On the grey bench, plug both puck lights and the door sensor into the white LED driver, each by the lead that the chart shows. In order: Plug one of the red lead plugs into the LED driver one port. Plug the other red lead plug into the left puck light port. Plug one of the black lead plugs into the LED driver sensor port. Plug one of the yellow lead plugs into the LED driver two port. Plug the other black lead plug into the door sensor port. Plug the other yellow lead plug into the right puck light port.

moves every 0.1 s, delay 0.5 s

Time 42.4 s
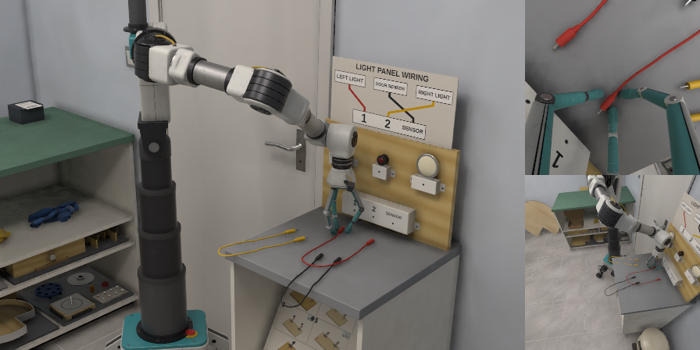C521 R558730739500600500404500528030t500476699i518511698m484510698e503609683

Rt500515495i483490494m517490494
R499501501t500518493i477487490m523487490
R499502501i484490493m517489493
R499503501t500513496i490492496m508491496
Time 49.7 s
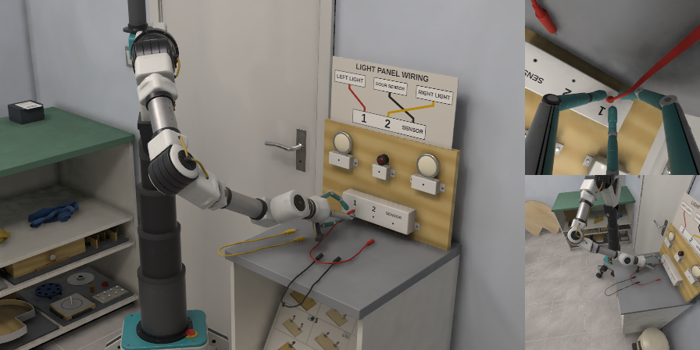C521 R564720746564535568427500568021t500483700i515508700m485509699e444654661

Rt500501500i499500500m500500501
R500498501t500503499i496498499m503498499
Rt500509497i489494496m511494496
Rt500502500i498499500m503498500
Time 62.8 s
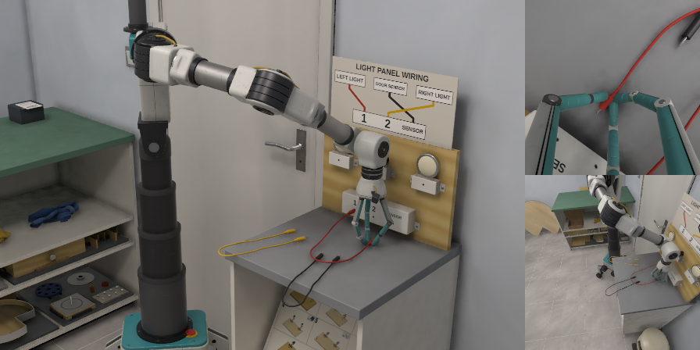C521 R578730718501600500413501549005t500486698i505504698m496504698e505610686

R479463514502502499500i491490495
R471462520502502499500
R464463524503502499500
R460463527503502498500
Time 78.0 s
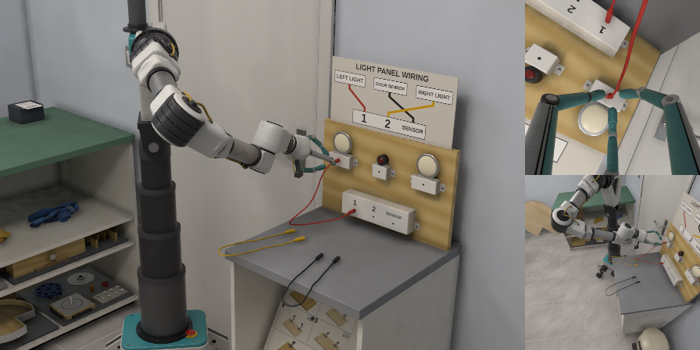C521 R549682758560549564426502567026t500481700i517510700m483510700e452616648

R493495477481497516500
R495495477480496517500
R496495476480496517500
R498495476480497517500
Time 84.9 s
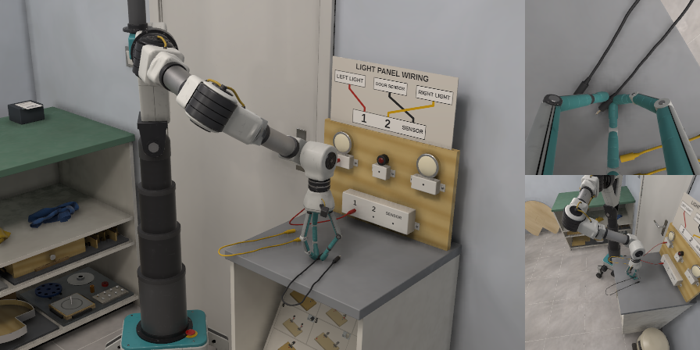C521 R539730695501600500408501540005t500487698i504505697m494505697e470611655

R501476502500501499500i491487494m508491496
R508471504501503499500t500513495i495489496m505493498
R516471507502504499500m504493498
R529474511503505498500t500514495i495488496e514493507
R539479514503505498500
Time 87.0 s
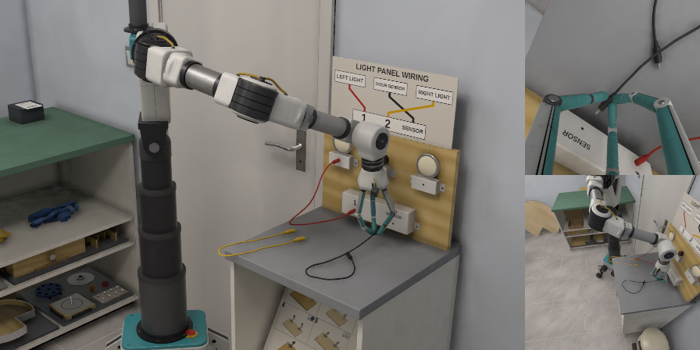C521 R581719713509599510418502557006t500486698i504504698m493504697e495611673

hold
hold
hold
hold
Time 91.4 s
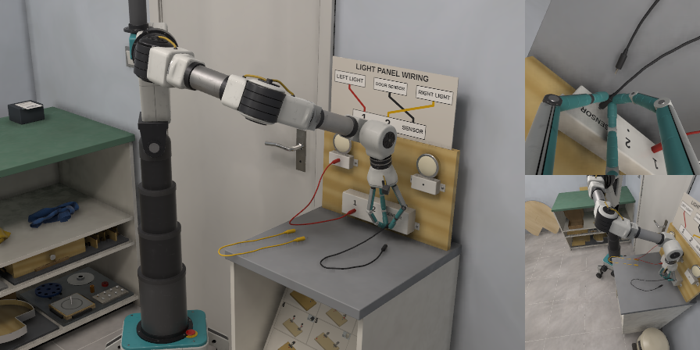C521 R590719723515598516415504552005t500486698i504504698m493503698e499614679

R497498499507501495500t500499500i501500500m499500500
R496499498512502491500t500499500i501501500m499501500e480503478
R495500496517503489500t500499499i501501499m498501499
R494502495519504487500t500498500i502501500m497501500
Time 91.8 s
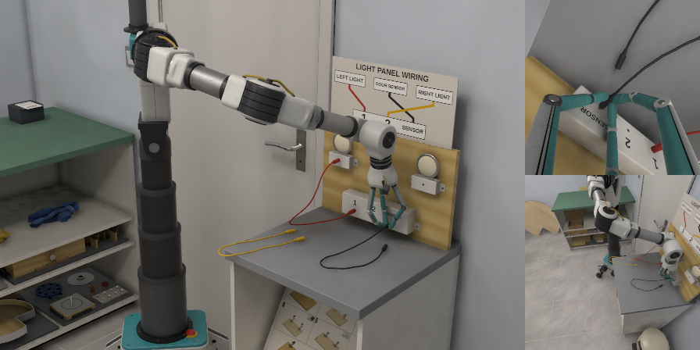C521 R590719723515598516415504552005t500486698i504504698m493503698e499614679

R494502495521504486500t500494500i509504500m493504500
R495503495521504486500t500494501i510504501m492504501
R495503495521504485500t500497501i508503501m494504502
R495504495521504485500t500501501m497502501
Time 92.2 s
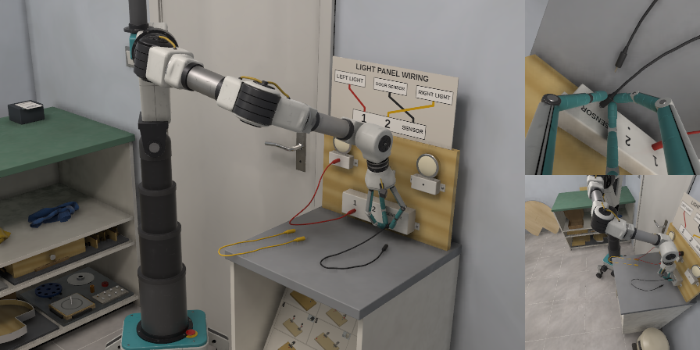C521 R590719723521595524416505554010t500484699i506506698m492504698e496614676

R495505495520505485500t500503500i499499501m501500501
R496505495520505486500t500501500i500500501m501500500
R496504496520505486500t500506498i493496498m508496498
R497504496518504487500t500503500i499499500m501499500
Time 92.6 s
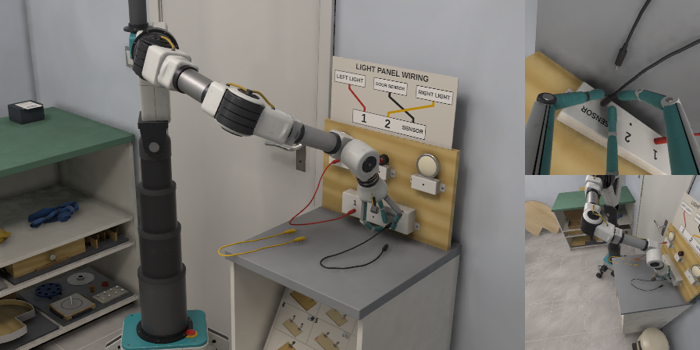C521 R590719723536583543419505559025t500478699i515509698m485508698e486617667

R497503498517503488500t500505499i492495498m507496498
R498501503515502489500t500499501i503501501m497502501e475553509
R498500503514502490500i503502501e469562514
R498499503513502491500e465571522
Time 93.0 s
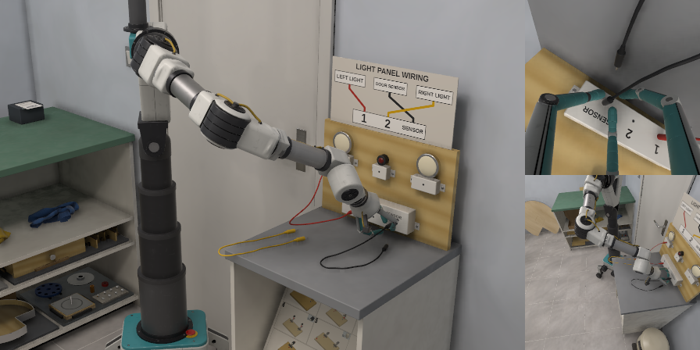C521 R590720722550565557423504563025t500480699i516509700m484509699e478623662

R497501496512503492500e464571529
R496502493508503494500e473553525
R496502493e484532517
hold
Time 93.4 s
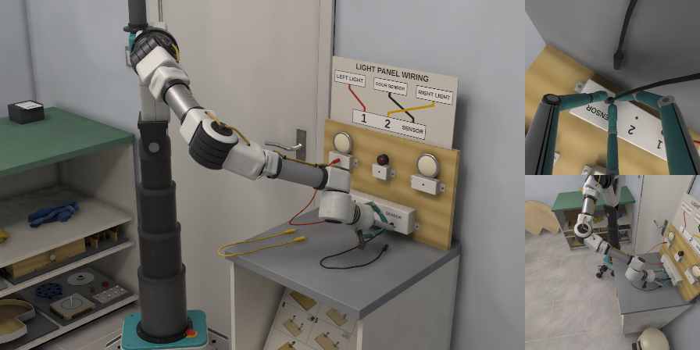C521 R590720723559547566425502566017t500484699i512507699m488507698e470636662

hold
hold
hold
Rt500501500i498499500m501499500
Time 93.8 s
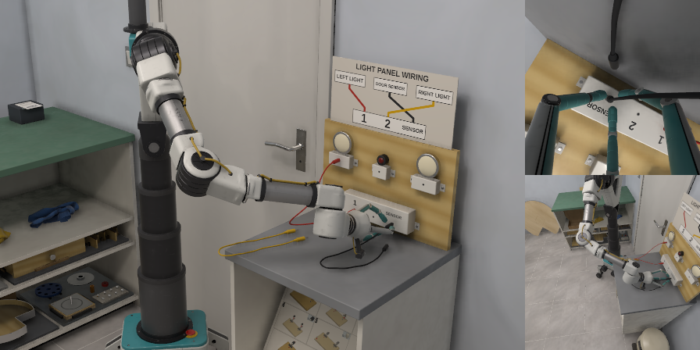C521 R590720722564534569427500568022t500483699i515509700m485509699e460656669

Rt500506498i492495497m507496498
R500498501t500502500i498499500m501499500e500505505
Rt500503500i495497499m504498499
Rt500507498i491495497m508495497
Rt500503501i498499501m502499501
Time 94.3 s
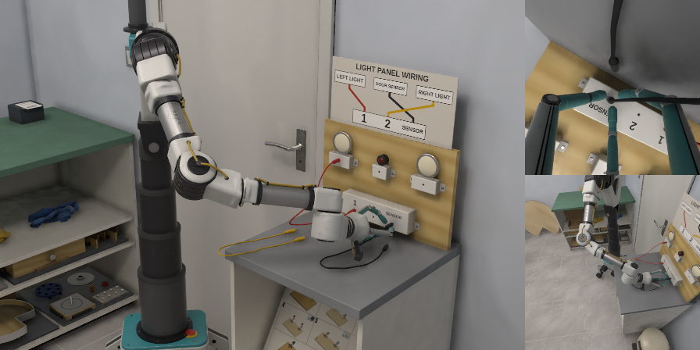C521 R590720722565533569427500569022t500483699i515509700m485509699e457659670

Rt500498501i502501501m498501501
Rt500504499i494497498m506497498
R499498501t500511495i486492493m514492493
Rt500509497i489493496m512493496
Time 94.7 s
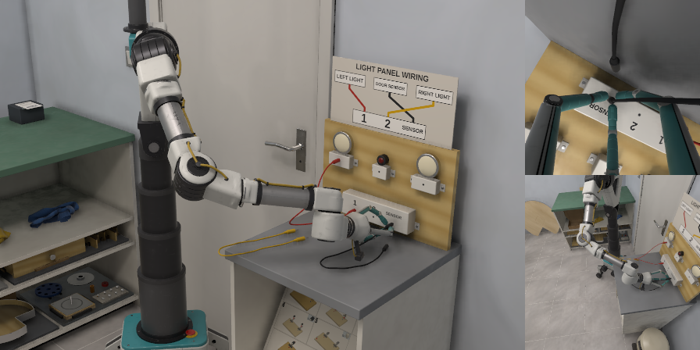C521 R590720722565533569427500569012t500487699i509505698m489506698e457660671

Rt500509497i488493495m513493495
R499497501t500510497i487492495m514492495
R499497502i486492494e499506505
R501497504m515491494e500508507
Re500509508
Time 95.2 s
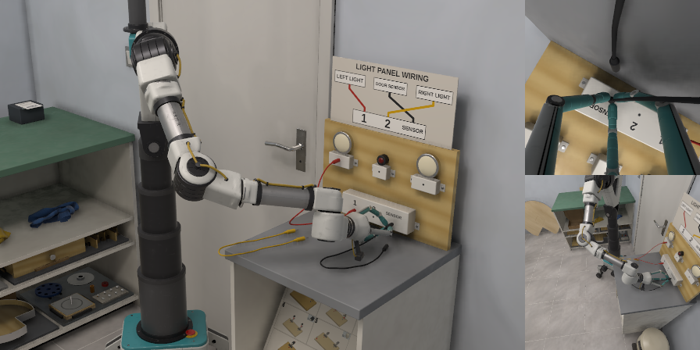C521 R590720722565533569427500569006t500490698i507504698m491505698e457660671

Rt500512496i484491493m517490493
Rt500514495i481490491m519489491
Ri480489491m520488491
hold
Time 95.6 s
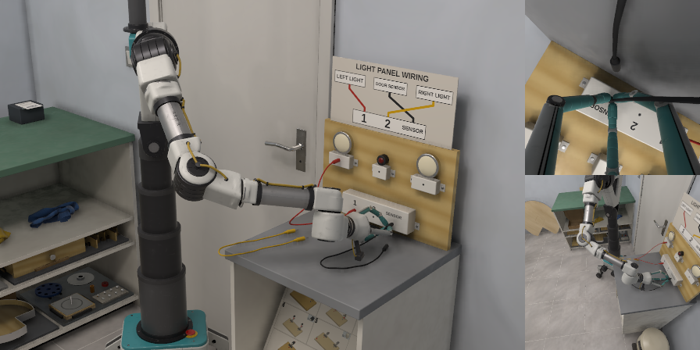C521 R590720721565533569427500569005t500491698i506504698m491505698e457660671

hold
R499498503t500520492i473485486m527484486
R498498503t500521491i471484484m529483485e499506505
Re498508507
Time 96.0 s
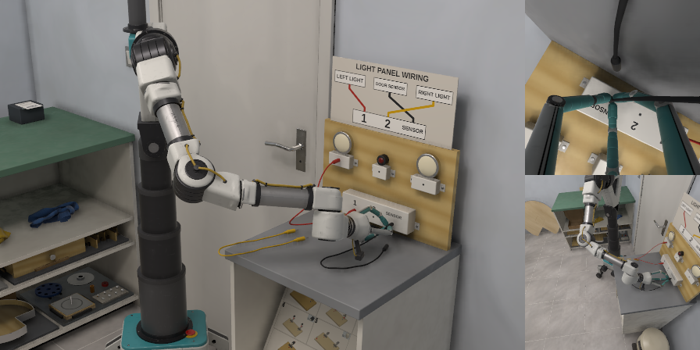C521 R590720721565533569427500569004t500491698i506503698m492505698e457662672

R497499503t500522491
R499498505
R501498506
R502498508
R503498509
R504498510
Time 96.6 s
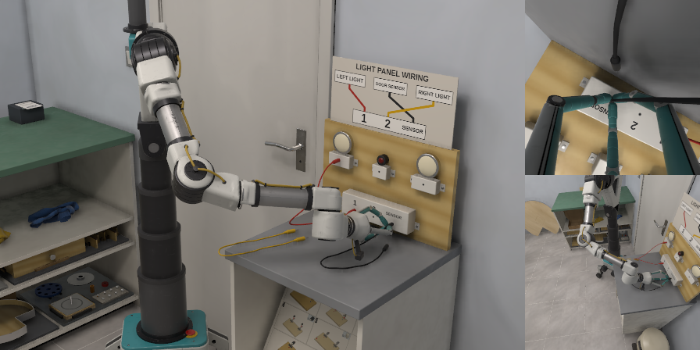C521 R590720722565533569427500569003t500492697i505503698m492505698e456663673

R504498510
R505498510
R504498510
hold
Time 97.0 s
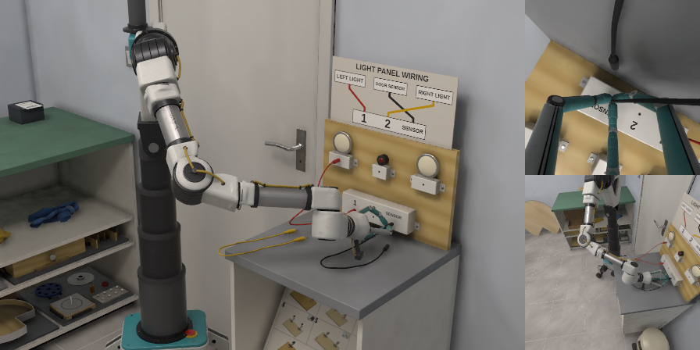C521 R590720722565533568428500569003t500492697i505504698m492505698e456664673

hold
R503498510
hold
hold
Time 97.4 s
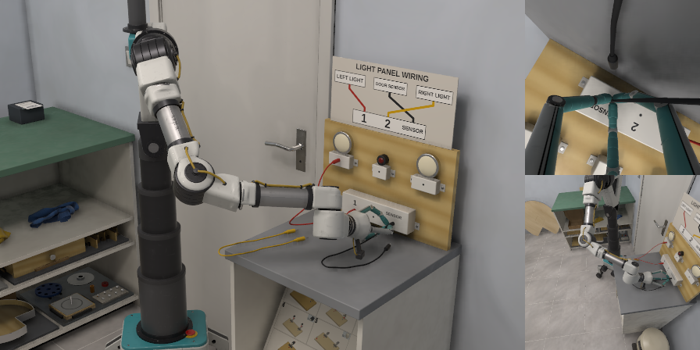C521 R591720723565533568428500569003t500492697i505504698m492505698e456664674

R501498505
R499499501
R498499499
R497499498t500516494i478487489m522487489
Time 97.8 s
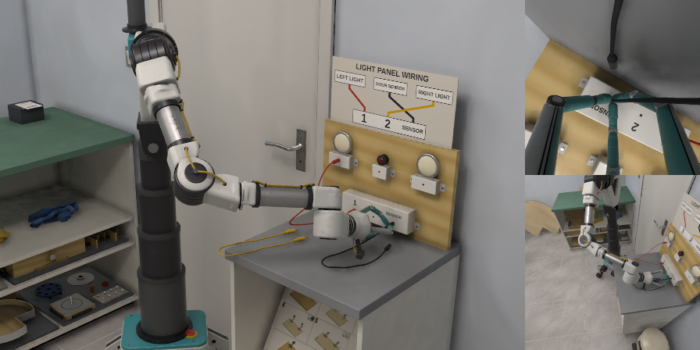C521 R591720723565533568428500569003t500492697i505504698m492505698e457664674

Rt500505498i493495497m508495497
Rt500499500i501500500m500501500
Rt500499500i501501500m499501500
R499499500t500499500i501501500m499501500
Rt500498500i502501500m499501500
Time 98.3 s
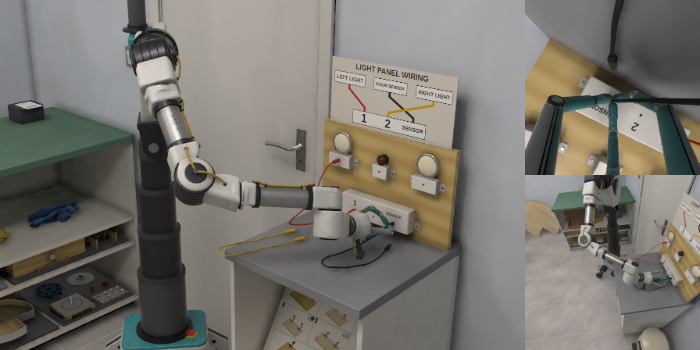C521 R591720723565533569427500569003t500492697i505504698m492506698e456664674

Rt500494500i506503500m496502500
Rt500493501i508504500m495503500
Rt500495502i507504501
Rt500497502i504502501m497501501
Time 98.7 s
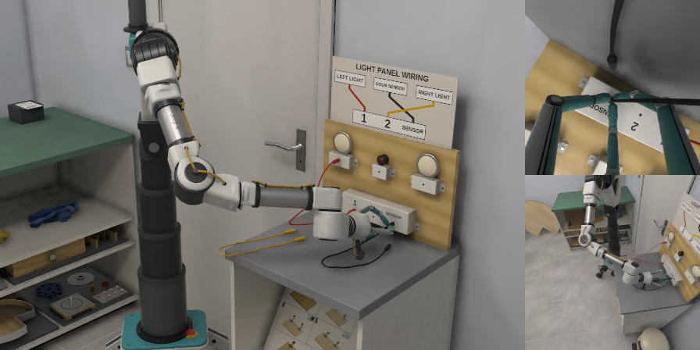C521 R591720722565533569427500569007t500490697i507505698m490507699e456665674

Rt500498501
R497497499498501502500
R495496497496501504500i501500500
R492494494492501508500
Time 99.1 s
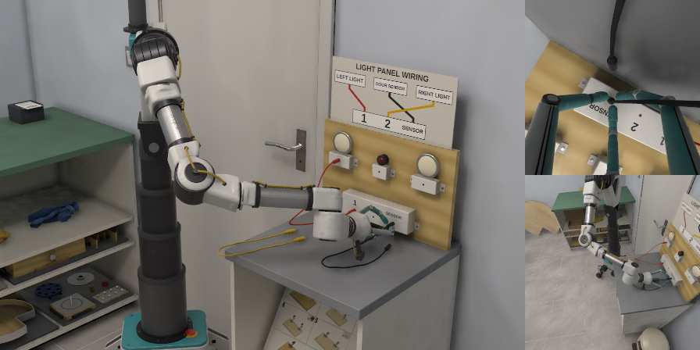C521 R591720722565533569427500569018t500485698i512507698m486509699e456665674

R489492492489501512500
R488490491485501515500
R486490490483501517500
R485489491482501517500
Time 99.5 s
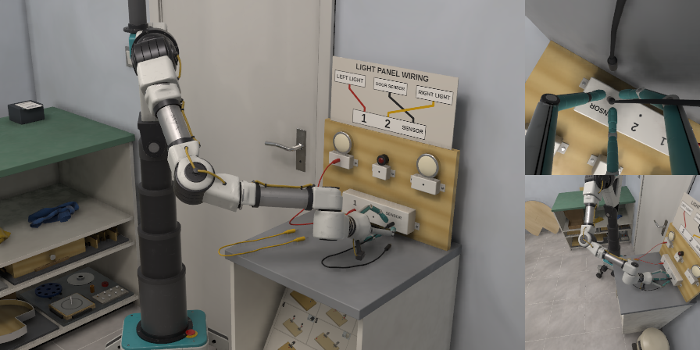C521 R591720722565534568428500569025t500481699i516509699m483510700e456664674

R484488493482502518500
R483487496482502518500
R483486498482502518500
R483485500482502518500
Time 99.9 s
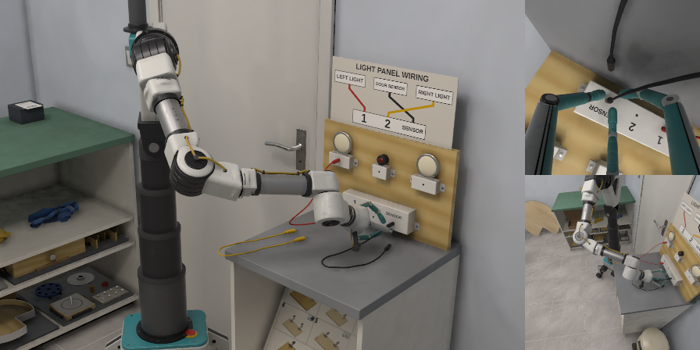C521 R587720719560550562428499570026t500481699i517509699m483510700e456655666

R484485502482502518500
R484485504481502518500
R484485506481502518500
R484485507481502519500
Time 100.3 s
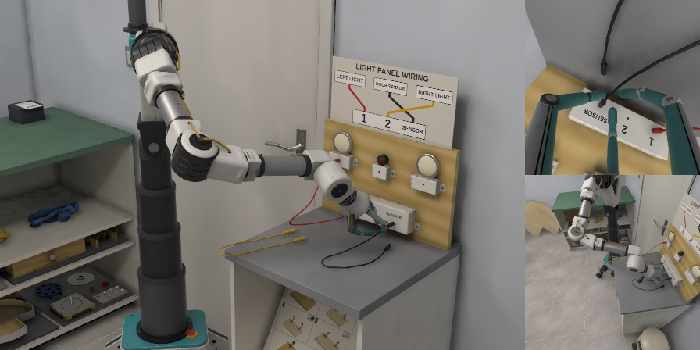C521 R582718716549572550429499571026t500481699i517509699m483510700e459643659

R484485507482502519500
R485486507482502518500
R486487506483501517500
R489490505487501512500
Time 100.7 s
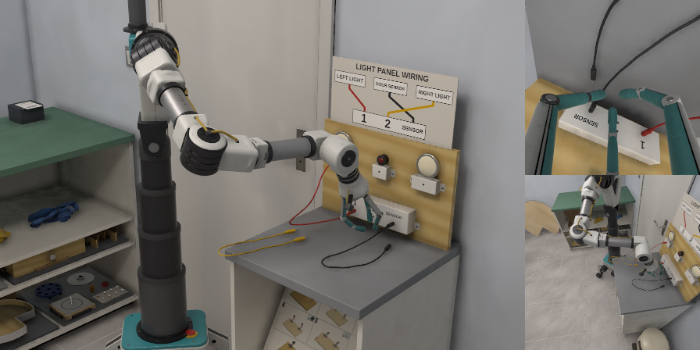C521 R576715715533588533431499573026t500481699i517509699m483510700e464639660

hold
hold
R498498500499500501500
hold
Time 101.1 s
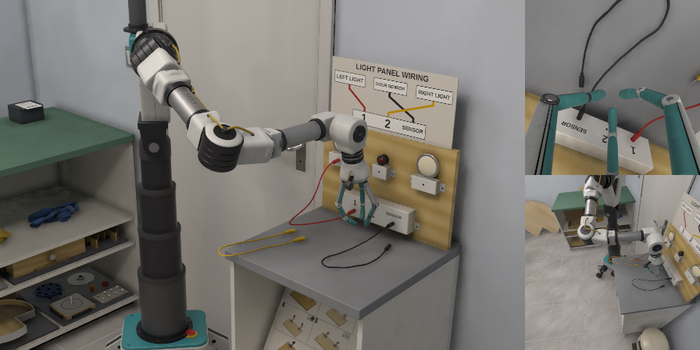C521 R570711716515598514433499574026t500481699i517509699m483510700e474639666

hold
R491501498
R483504494499501501500
R472509489499502501500
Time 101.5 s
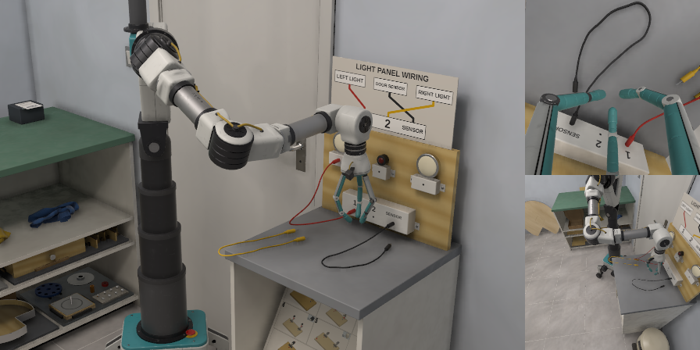C521 R567710716507600506434500575026t500481699i517509699m483510700e480639670

R463513486499502502500
R455516484498503502500
R448519485498503503500
R445521494498503503500
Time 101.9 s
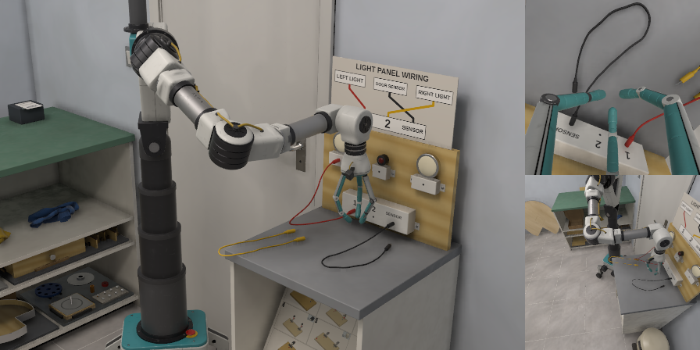C521 R567710716506600506433500575026t500481699i517509699m483510700e480639670

R444522505498503503500
R447520520498503503500
R452516529498503503500
R460510534498503502500
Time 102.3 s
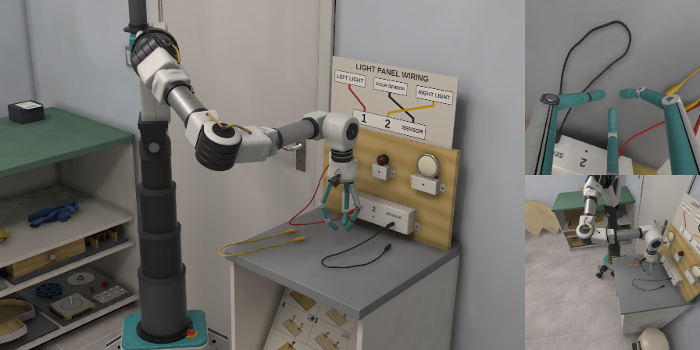C521 R555715711505600504435500576026t500481699i517509699m483510700e473638664

R468506533499502502500
R475503528
R481502522500501501500
R487500514
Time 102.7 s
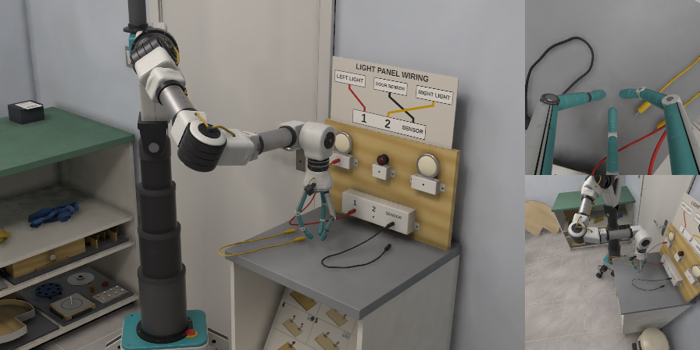C521 R538722712502600501438500579026t500481699i517509699m483510700e463636658

R493499508
hold
hold
hold
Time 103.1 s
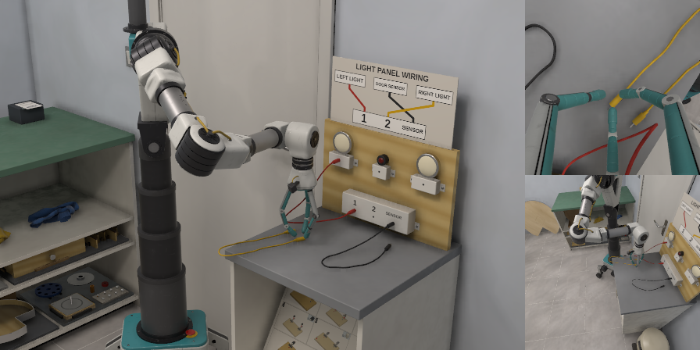C521 R528724722500600500440500580026t500481699i517509699m483510700e462639659

R500504500500501500500t500501500i499499500m502499500
R500508500499503500500t500504499i494497498m506496498
R500512500t500501500i499500500m501499500
R500512501499503500500
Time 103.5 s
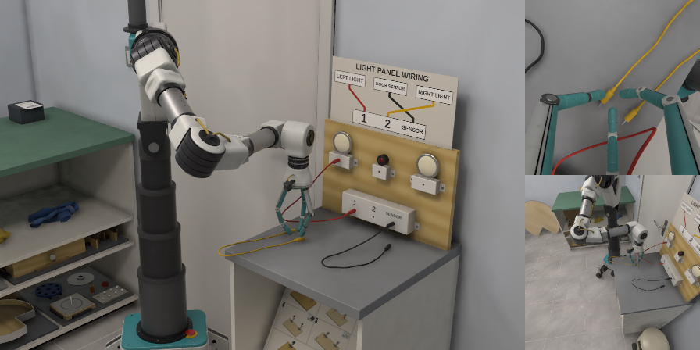C521 R526724725500600500440500580026t500481699i517509699m483510700e462641660

R499510501i502501501
R499508501t500501500i499499500m501500500
R499507501t500504499i495497499m506496498
R499506501t500501500i499499500m501499500
Rt500505499i494497498m507496498
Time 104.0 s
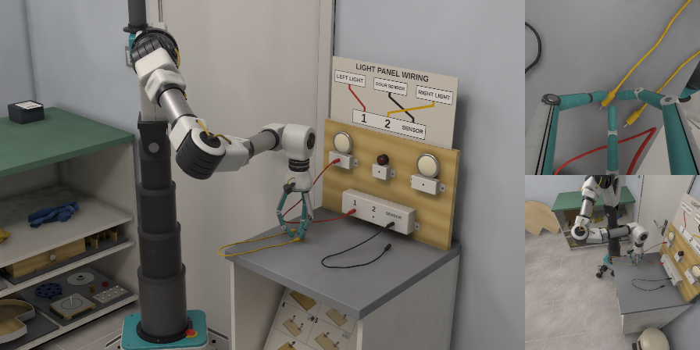C521 R526727724500600500442500582020t500483699i514508699m486508699e462642660

Rt500499501i502501501m498501501
Rt500498501i500500501m500500501
Rt500501500i499499500m501499500
Rt500508498i490494497m510494497
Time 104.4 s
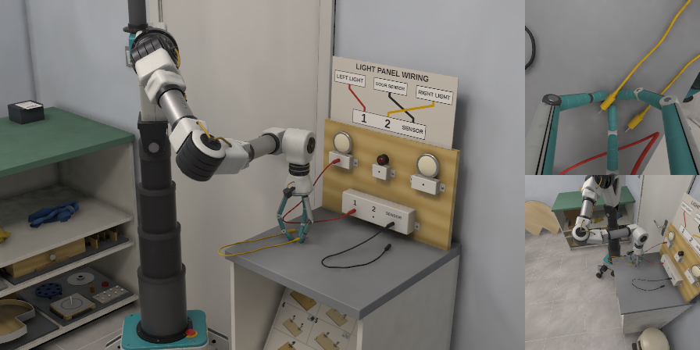C521 R526730725500600499443500582016t500485699i513507699m488507698e462643661

Rt500515495i482489493m518489493
Rt500517494i481488491m520488491
Rt500517494i483488492m516488492
Ri483489492
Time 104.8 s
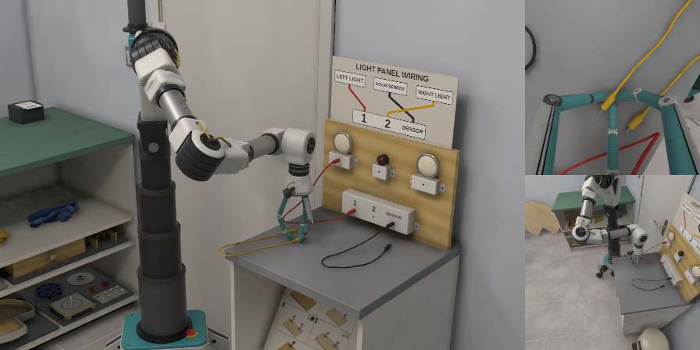C521 R526730724500600499443501582014t500485699i511507698m489507698e462643661

hold
hold
R498497501
R499492500501500500500
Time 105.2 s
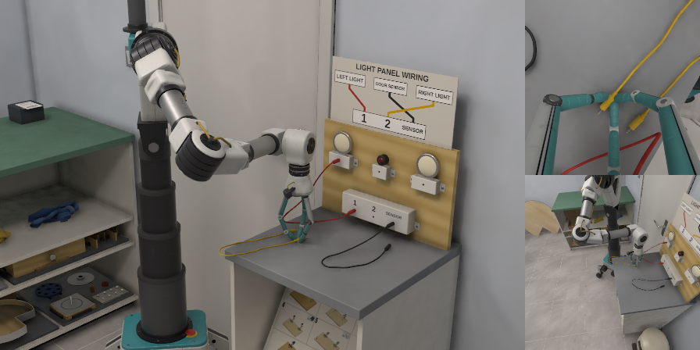C521 R527730724500600499444501583006t500487698i507505697m496505697e462644661

R502485496501499500500
R507479492501498499500t500511497i490492496m508492496
R514479485501495499500
R521482480502493498500
R529486473502491497500i489492495
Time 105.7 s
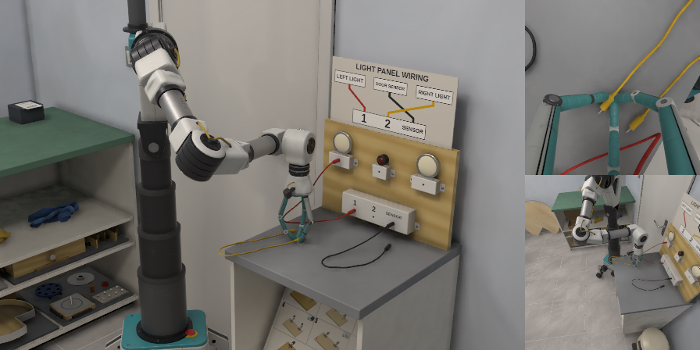C521 R526730724500600499443501582006t500487698i506505697m496506697e462644661

R535489470502490497500
R543490473502489496500
R549490481503488496500
R551490498503488496500
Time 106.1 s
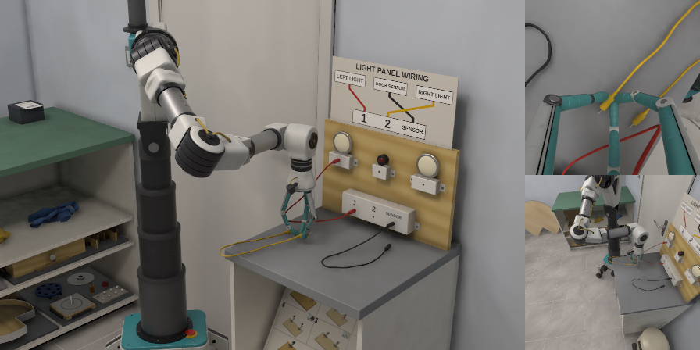C521 R529725721501600500441500581007t500487698i507505698m496506697e462640660

R550491514503488496500
R546493526502488496500
R541496531502489496500
R534498531501490496500
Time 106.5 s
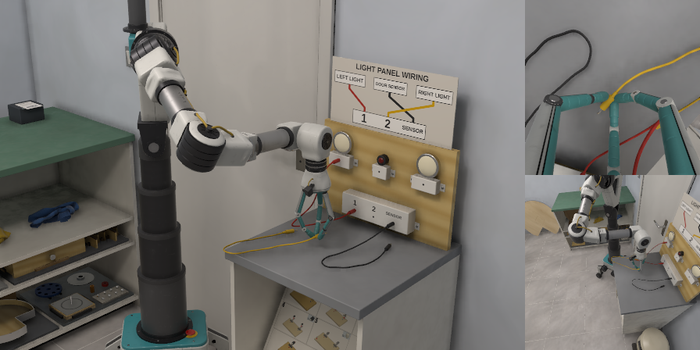C521 R541722712504600503432500574007t500487698i507506698m496506697e463636658

R528500528501492496500
R521501523501494497500
R515501518
R509500512
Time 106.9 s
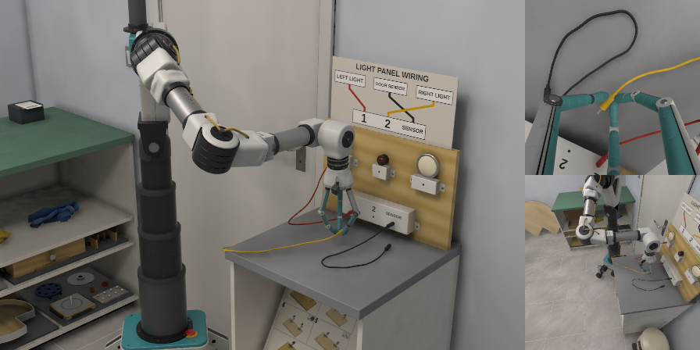C521 R557719716507600507423500564007t500487698i507506698m496506697e471640664

hold
hold
hold
hold
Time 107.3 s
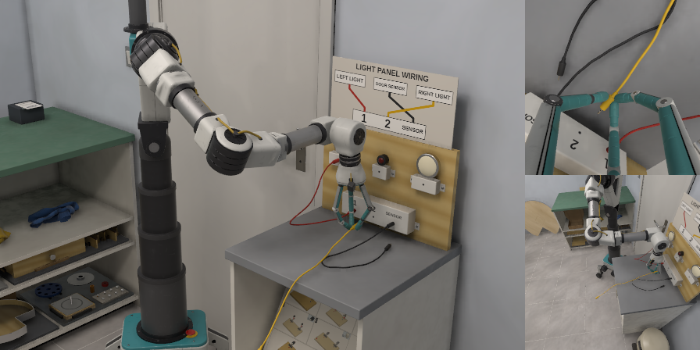C521 R567720724509599509418502557007t500487698i507506698m496506697e479644672

hold
hold
hold
hold
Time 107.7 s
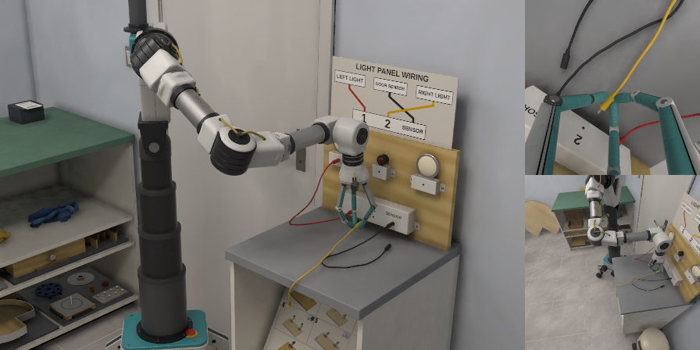C521 R569720726510599510417502556007t500487698i507506698m496506697e481645674

hold
hold
hold
R505499508
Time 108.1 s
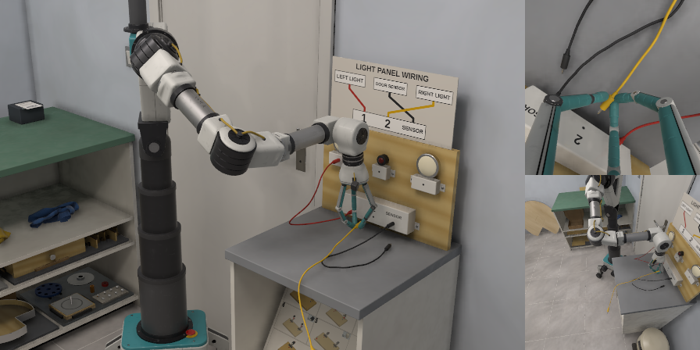C521 R569720726510599510418502556007t500487698i507506698m496506697e481645674

R511500514
R516500519
R517500520500501500500
R514500517
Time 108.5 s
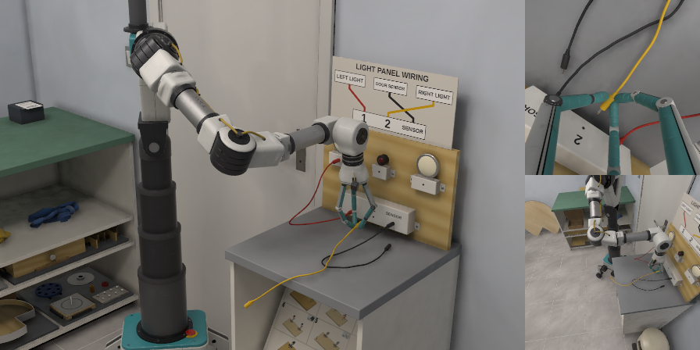C521 R569720726510599510418502557007t500487698i507506698m496506697e481645674

R510499514
R507499511
R505498507
R503498505501500499500
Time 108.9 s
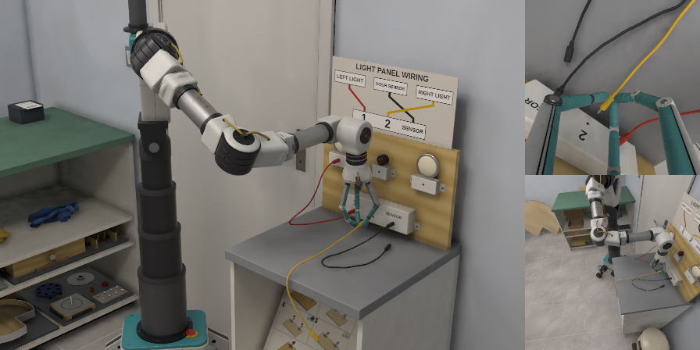C521 R572720730510599510418502557007t500487698i507506698m496506697e484646678

R502496504502500498500
R501495503503500497500
R500494503503500496500
R501494504504500496500
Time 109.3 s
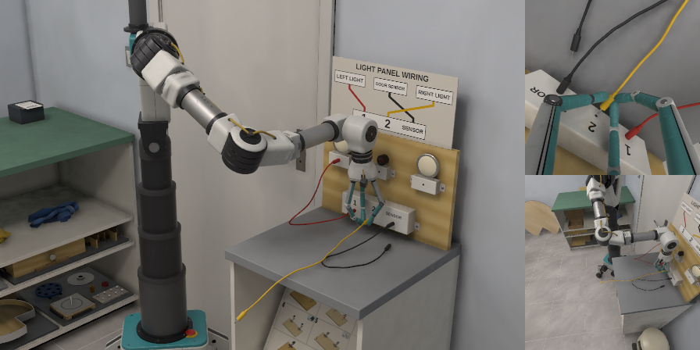C521 R576721734510599510418502557007t500487698i507506698m496506697e488647683

R502494505t500513496i487492495m509491496
R503495505503500497500t500515495i485491493m511490494
R504496507t500516494i483489492m513488493
R503496506502499498500t500517494i481488491m513487493
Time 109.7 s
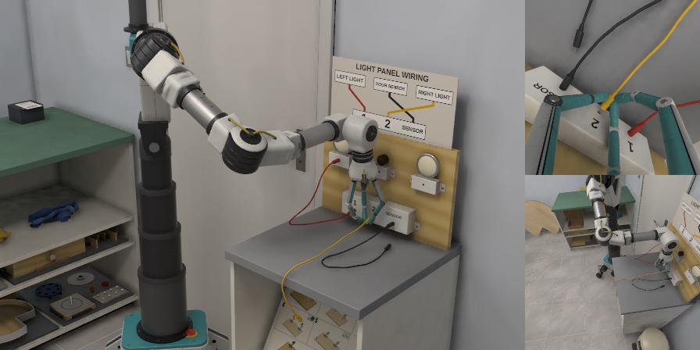C521 R577720735511599512418503557007t500487698i507506698m496506697e488647683

hold
hold
hold
hold
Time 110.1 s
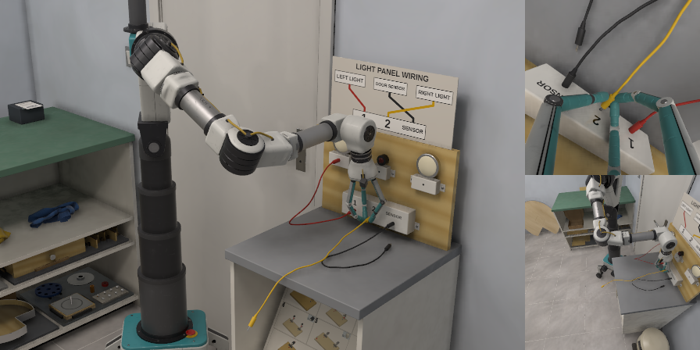C521 R578719735514598515418503558006t500487698i507506698m497506697e487647681

hold
hold
hold
hold
